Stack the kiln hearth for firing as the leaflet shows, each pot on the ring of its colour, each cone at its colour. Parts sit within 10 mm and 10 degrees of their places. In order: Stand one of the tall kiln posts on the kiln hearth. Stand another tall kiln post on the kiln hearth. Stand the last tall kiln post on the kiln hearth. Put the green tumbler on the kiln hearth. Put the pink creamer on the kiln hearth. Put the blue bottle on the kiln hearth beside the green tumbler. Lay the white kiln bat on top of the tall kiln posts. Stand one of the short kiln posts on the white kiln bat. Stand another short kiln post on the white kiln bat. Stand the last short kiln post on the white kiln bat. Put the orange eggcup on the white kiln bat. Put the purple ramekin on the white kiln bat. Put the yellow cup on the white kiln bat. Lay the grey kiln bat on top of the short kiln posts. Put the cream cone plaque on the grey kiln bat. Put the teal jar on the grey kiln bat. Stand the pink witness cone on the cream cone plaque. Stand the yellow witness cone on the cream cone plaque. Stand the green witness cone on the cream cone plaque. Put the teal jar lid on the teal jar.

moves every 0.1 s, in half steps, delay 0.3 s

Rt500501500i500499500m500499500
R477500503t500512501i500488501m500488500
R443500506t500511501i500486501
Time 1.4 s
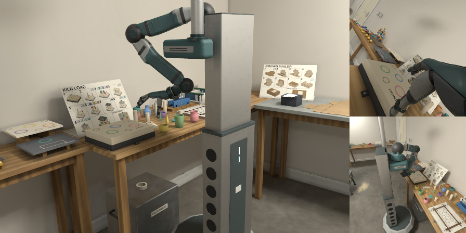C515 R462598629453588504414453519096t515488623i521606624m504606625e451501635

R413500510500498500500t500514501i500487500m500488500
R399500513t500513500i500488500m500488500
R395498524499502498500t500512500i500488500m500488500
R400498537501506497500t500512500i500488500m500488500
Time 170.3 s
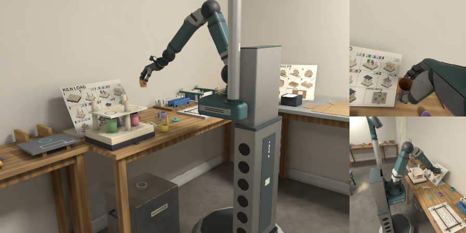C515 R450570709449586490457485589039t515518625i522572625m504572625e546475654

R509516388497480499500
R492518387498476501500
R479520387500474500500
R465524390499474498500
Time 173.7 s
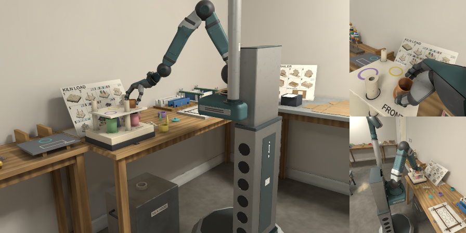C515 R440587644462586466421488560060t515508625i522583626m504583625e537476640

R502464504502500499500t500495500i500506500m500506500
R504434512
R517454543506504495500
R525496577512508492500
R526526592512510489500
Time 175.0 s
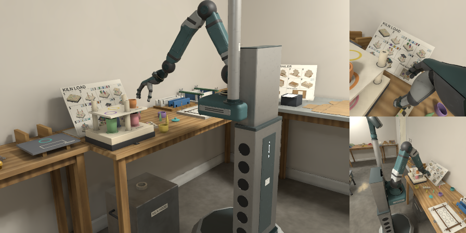C515 R452591681472595485427490568072t515504625i522590626m504590625e540476649

R532540598509508487500
R532540598507506487500
R533542597507506487500
R533542597506506486500
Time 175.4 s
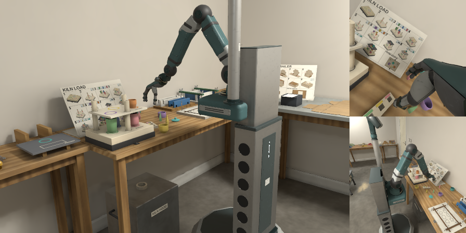C515 R459600702481598493430492571072t515504625i522590626m504590625e536480658

R533540597504504487500
R533540597504504487500
R532538594505502488500
R526530574504502491500
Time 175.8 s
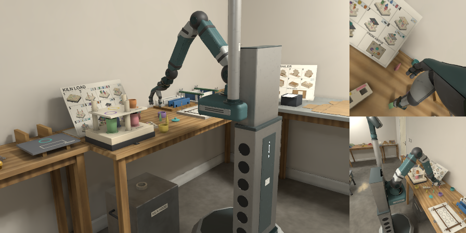C515 R466610723491600497433496574072t515504625i522590626m504590625e532486670

R520522553502502495500
R512512528501500497500
R505502511
hold
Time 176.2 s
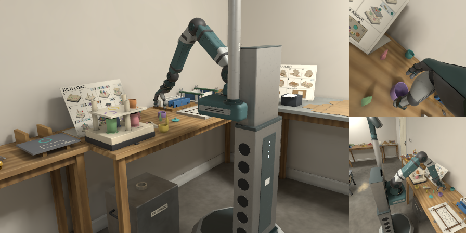C515 R472617740499600500434500575072t515504625i522590626m504590625e530494681

R500500500500500500500
R500500500
hold
hold
hold
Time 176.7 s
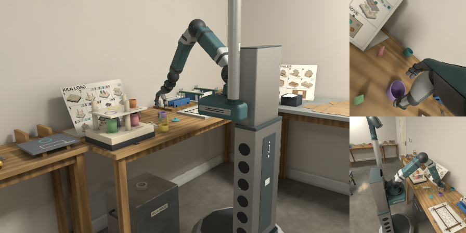C515 R473618743500600500434500575072t515504625i522590626m504590625e530496683

R500530500
R500558500
R498556501
R500540500
R502520499
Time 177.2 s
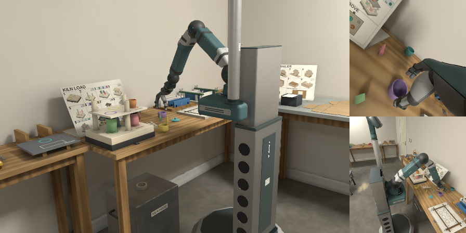C515 R473623742500600500434500575072t515504625i522590626m504590625e529497684

hold
hold
R500500500
hold
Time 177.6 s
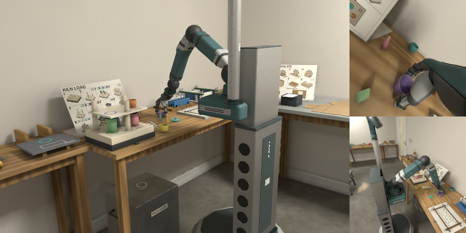C515 R473630743500600500434500575072t515504625i522590626m504590625e526503688

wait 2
Rt500503500i499496500m500495500
hold
Ri500496500m500495500
Rt500502500i500496500m500495500
Rt500503500i500496500m500495500
Ri500496500m500495500
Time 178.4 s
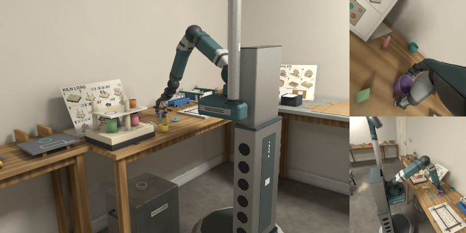C515 R473630743500600500434500575067t515506625i521587626m504587625e526503688

Rt500503500i500496500m500495500
Rt500503500i500495500m500495500
Ri500495500m500495500
Rt500503500i500495500m500495500
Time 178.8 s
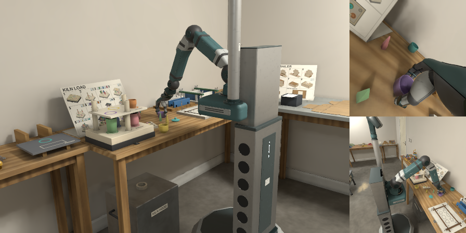C515 R473630743500600500434500575059t515508625i521583626m504581625e526503688

Rt500499500i500494500m501500500
Ri500494500m500501500
Rt500502500i500499500m500498500
Rt500508499i500498499m500497499
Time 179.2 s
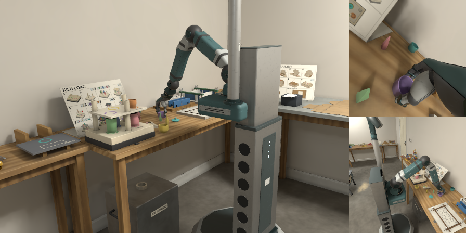C515 R473630743500600500434500575051t515510625i521577626m504576626e526503688

Rt501512499i500496499m500496499
Rt501510499
Rt500510499i500493499m500495499
hold
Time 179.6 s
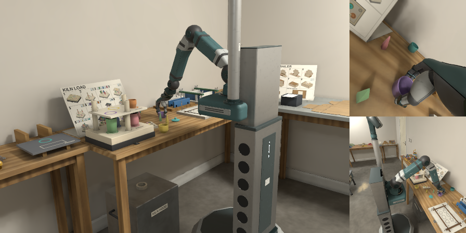C515 R473630743500600500434500575051t515510625i521575626m504575625e526503688

hold
R499462498
R495426491500498500500
R486414464500494500500
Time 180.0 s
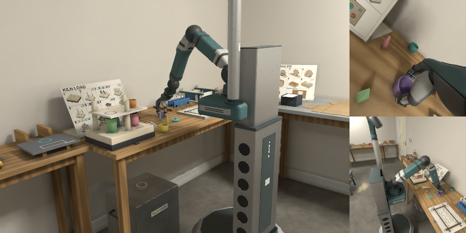C515 R473630743500600500434500575049t515511624i521575625m504575625e526503688

R477422440500488500500
R472432422500484500500
R471440412500482500500
R474442408500482500500
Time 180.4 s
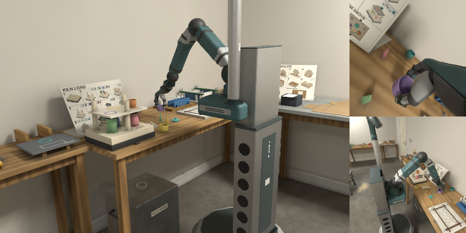C515 R471615738500600500432500573049t515511624i521575625m504575625e530495682

R475442405497482499500
R479440405497482499500
R484440405500482500500
R487440403500482500500
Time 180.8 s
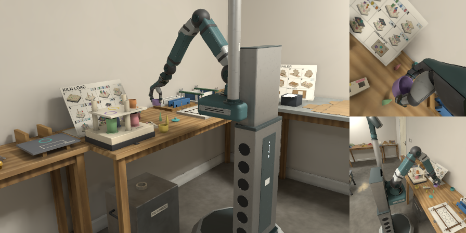C515 R465602719500600501422499563049t515511624i521575625m504575625e534484668

R489440403498482501500
R486444402497480499500
R479448401499478498500
R467454400500476500500
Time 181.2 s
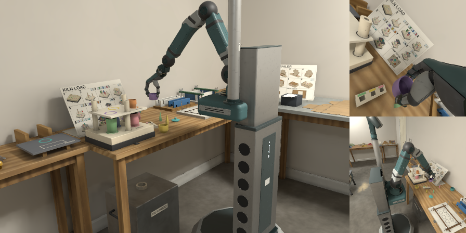C515 R463589699500600501414499552049t515511624i521575625m504575625e542476655

R460458399498476501500
R450464400497476499500
R440472403497476499500
R432480405498476501500
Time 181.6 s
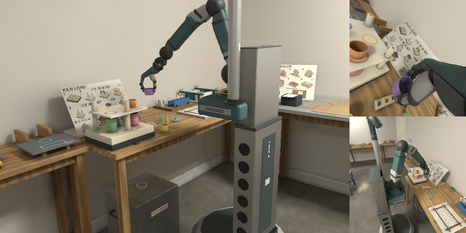C515 R458578678500600501407499536049t515511624i521575625m504575625e551472645

R427486409498478501500
R424492411498480501500
R422498412498480501500t501510499
R426500407498480501500
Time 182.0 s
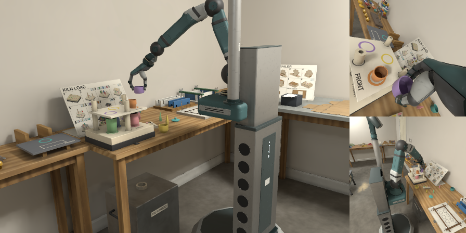C515 R445572658500600501402500519049t515511624i521575625m504575625e548472642

R432500405498480501500
R439500401498482501500
R443506401499482503500
R454526409499484503500
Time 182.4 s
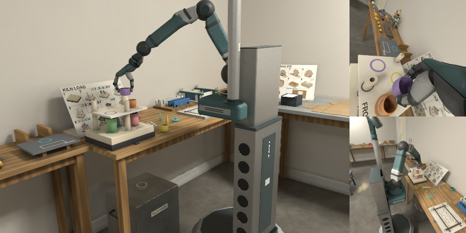C515 R429572640501600500400501505049t516511624i521575625m504575625e537476639

R464548424500486500500
R478556453500492500500
R493552481
R500532496
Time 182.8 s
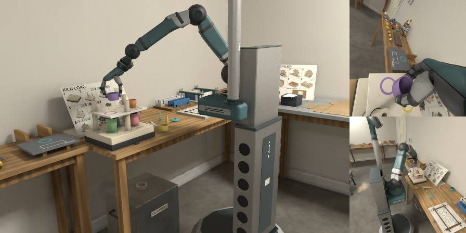C515 R418575620500600500400500492049t516511624i521575625m504575625e526482633

hold
hold
hold
hold
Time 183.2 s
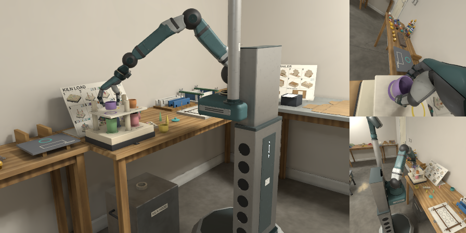C515 R416584616500600500401500489049t516511624i521575625m504575625e520486631

R498504501503498501500
R498510501504494500500
R497512499504494500500
R497514499504494500500
R500514500
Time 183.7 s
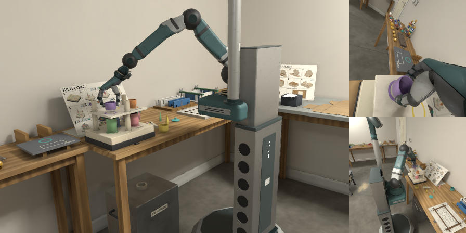C515 R416585616500600501401500488049t516511624i521575625m504575625e520486631

R500512500
R500508500
hold
hold
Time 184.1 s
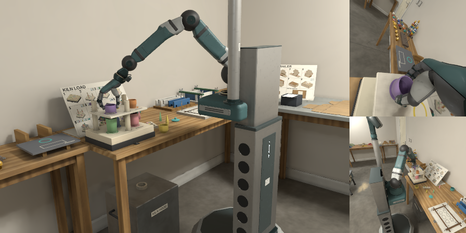C515 R415588616500600504401500485049t516511624i521575625m504575625e518488631

hold
Rt500505500i500497500m500498500
Rt500501500i500499500m500499500
Rt500498500i500502500m500502500
Rt500496500i500504500m500504500
Rt500490500i500514500m500514500
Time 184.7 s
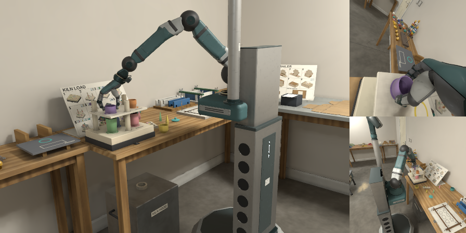C515 R415589616500600503401500485049t516511624i521575625m504575625e517488631

Rt500492500
Rt500498500i500508500
Rt500503500
hold
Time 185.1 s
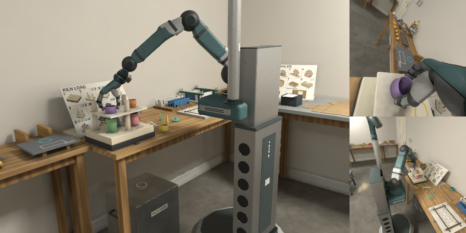C515 R415589616500600503401500485060t515506624i521581626m504580626e517488631

hold
hold
R503466501i500501500
R510432502
R538426505
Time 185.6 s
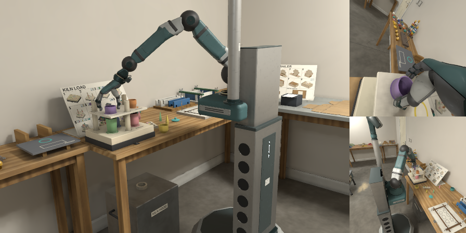C515 R415589616500600503401500485070t516504624i521589626m504589626e517488631

R570440510
R587456512
R596468512
R598476513
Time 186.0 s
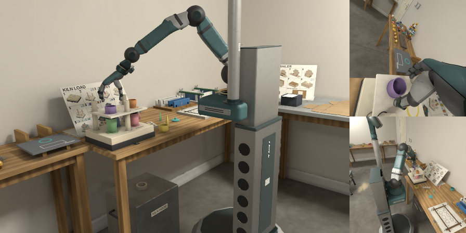C515 R421576617500600504401500485070t516505624i521590626m504589626e524483631

R591486512
R561510510
R527530504
R507526501
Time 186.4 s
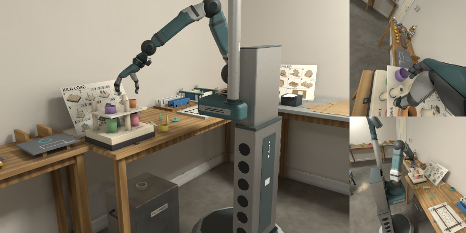C515 R442570620499600504401500485070t516505624i521590626m504589626e544473633

hold
hold
R500500500
hold
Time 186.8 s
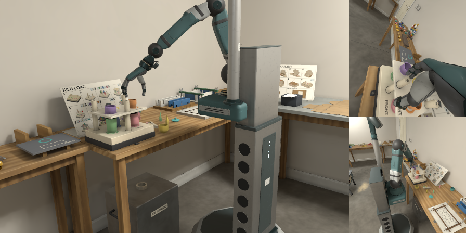C515 R448574620500600504401500485070t516505624i521590626m504589626e549472634

hold
B497500498
B486500492
B472500483
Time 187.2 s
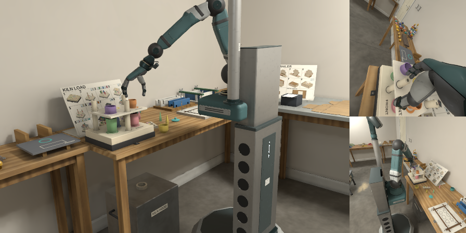C515 R448574620500600504401500485070t516505624i521590626m504589626e549472634

B459501475
R504498500 B450501469
B443502466
B442502465
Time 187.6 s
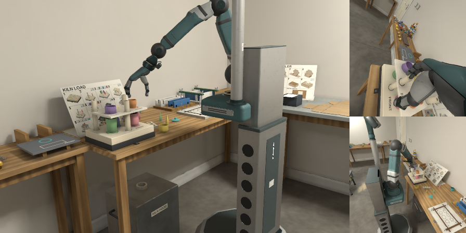C515 R453574619500600504401501488070t516505624i521590626m504589626e553472631

B443502466
B449501470
B458501476
B471501482
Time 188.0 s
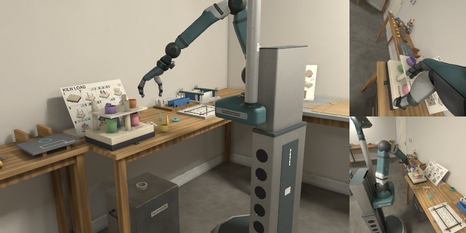C515 R471574615500600504400500499070t516505624i521590626m504589626e570472617

R496500502 B485500491
hold
hold
hold
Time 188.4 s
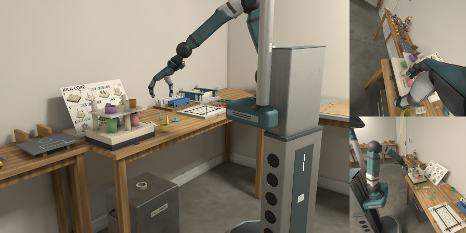C515 R482574611500600504400500506070t516505624i521590626m504589626e583472604

hold
hold
hold
R499524530498508501500
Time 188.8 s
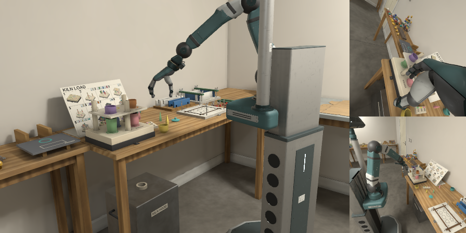C515 R482574611501600504400500505070t516505624i521590626m504589626e583472603

R498550557499514503500
R497566573499518503500
R497570582500520504500
R499572586500520504500
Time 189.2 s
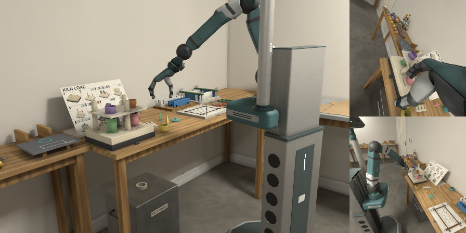C515 R482577615500600503400500510070t516505624i521590626m504589626e582472604

R499574586500520504500
R499572586500520504500
R499572586500520504500
R499572586501518506500
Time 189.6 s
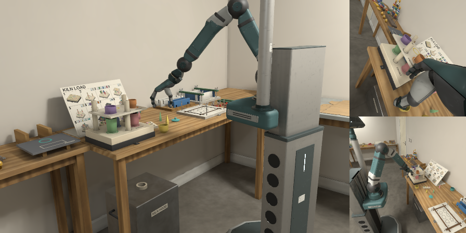C515 R481593632498600503403498524070t516505624i521590626m504589626e571477610

R499570583501518506500
R498556568500514504500
R500538549501510502500
R503518528
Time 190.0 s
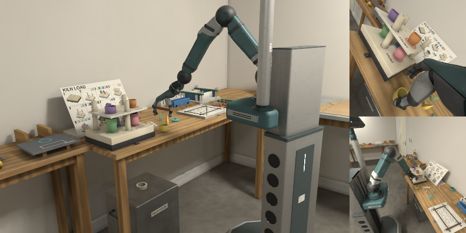C515 R480609649495600503408494538070t516505624i521590626m504589626e559485619

R503506510
hold
hold
hold
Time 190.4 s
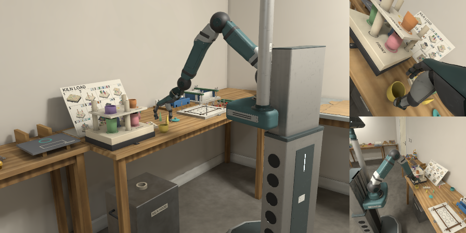C515 R480616658494600503410493543070t516505624i521590626m504589626e554491626

R501530502
R500560500
R498562501
R500544500
R502522499
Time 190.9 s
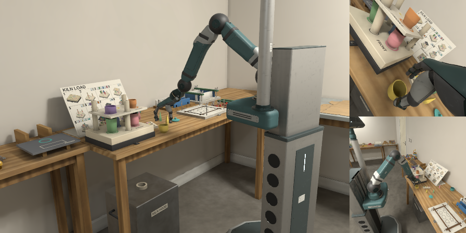C515 R480620658494600503410493543070t516505624i521590626m504589626e552493627

hold
hold
hold
hold
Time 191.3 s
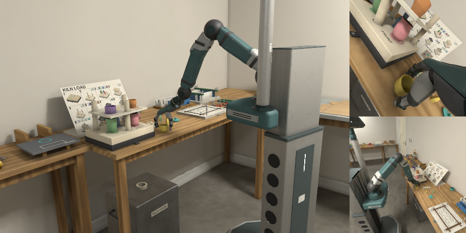C515 R480628658494600503410493543070t516505624i521590626m504589626e547500630

Rt500506500i500497500m500495500
hold
Ri500497500m500495500
Rt499505500i500497500m500495500
Rt499504500i500497500m500495500
Rt500504500i500496500m500495500
Rt500504500i500496500m500495500
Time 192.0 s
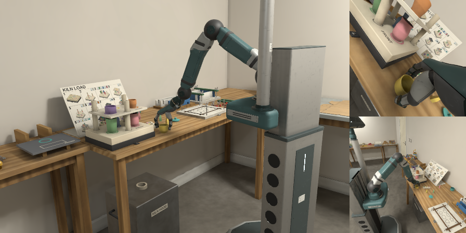C515 R480628658494600503410493543061t516510624i521587626m504585626e547500630

Rt500504500i500496500m500494500
Rt500504500i500496500m500494500
Rt500499500i500495500m500500499
Ri500495500
